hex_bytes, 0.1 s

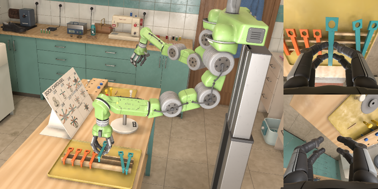R 12 722 2064, -19 96 20, -74 -1 -67, 34, tips 18 -25 146, 18 24 146, -18 25 146, -18 -24 147. L -135 859 1166, 0 100 0, 99 0 -15, 7, tips 18 12 145, 18 -11 146, -18 -12 146, -18 11 146. Base. Camera 1809, 3 43 90, 100 -7 0

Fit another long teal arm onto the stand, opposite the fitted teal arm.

800800800800800800BB18008008008008008008008008008008008008297F67F37FF7FE7B8FFF800800800800800800800800800800800800800800800
